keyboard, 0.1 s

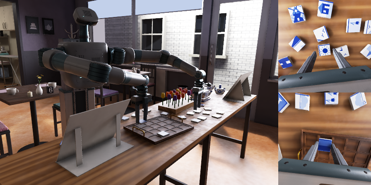R 20 486 1299, 0 100 0, 78 0 63, 51. L 463 495 1623, -1 100 0, -58 -1 -82, 68. Base. Camera 1276, 0 23 97, 100 -1 0

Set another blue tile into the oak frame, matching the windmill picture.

R> x9
